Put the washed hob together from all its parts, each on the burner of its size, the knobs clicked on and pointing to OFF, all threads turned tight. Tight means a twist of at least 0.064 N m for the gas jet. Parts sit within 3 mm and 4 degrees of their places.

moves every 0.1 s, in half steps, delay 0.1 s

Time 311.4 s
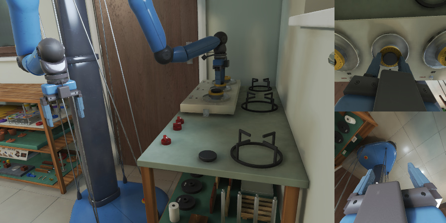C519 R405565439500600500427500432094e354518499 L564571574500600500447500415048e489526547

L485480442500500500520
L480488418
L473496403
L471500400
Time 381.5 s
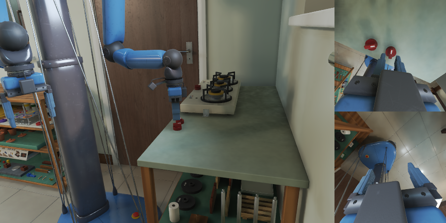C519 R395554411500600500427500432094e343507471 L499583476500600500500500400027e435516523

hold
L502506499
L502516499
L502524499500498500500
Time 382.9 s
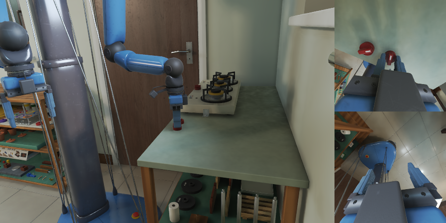C519 R395554411500600500427500432094e343507471 L500591475500600500500500400027e436516522

hold
hold
hold
hold
L500490500
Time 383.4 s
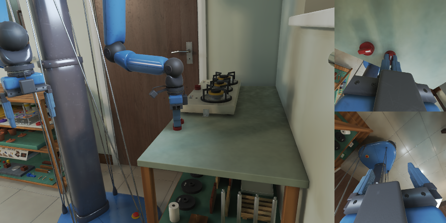C519 R395554411500600500427500432094e343507471 L500591475500600500500500400009e436516522

L500478500
L500460500
L500442500
L500436500
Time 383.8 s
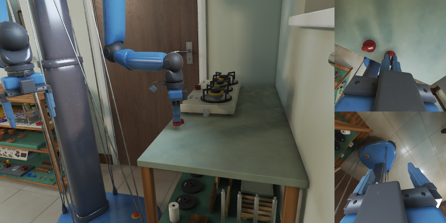C519 R395554411500600500427500432094e343507471 L500584475500600500500500400009e436516522

L500438500
L500454500
L500472500
L500488500
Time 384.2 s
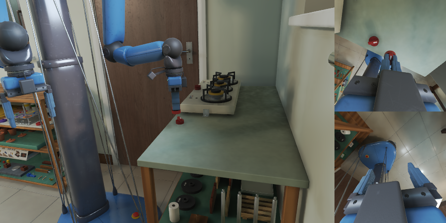C519 R395554411500600500427500432094e343507471 L499572475500600500500500400009e435516523

L500496500
hold
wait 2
B498503500
B495509500
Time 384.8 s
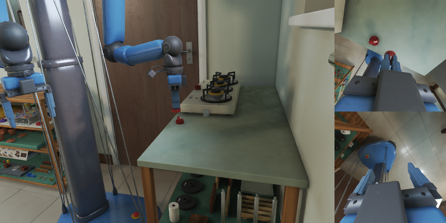C519 R395554412500600500427500432094e343507472 L500571475500600500500500400009e435516523

B492516500
B489521500
B487526500
B484531501
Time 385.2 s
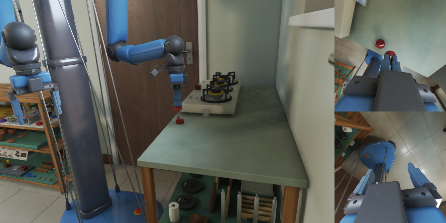C519 R398554421500600500427500432094e347507481 L503571485500600500500500400009e439516532

B482535501
B480538500
B479540500
B479542500
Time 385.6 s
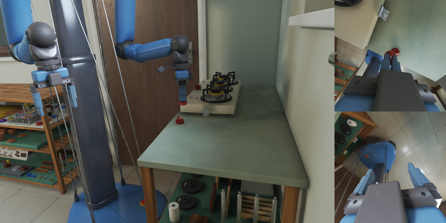C519 R405554439500600500427500432094e353507499 L509571503500600500501500400009e445516550

B479542501
B479541501
B479540500
B480538500
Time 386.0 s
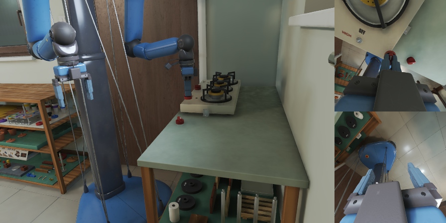C519 R412554456500600500427500432094e359507513 L516571520500600500501500400009e450516565

B482534500
B484530500
B487525500
B490520501
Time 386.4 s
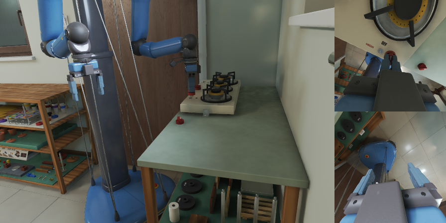C519 R418554474500600500427500432094e365507533 L522571538500600499501499400009e457516585

B493515501
B496509500
hold
hold
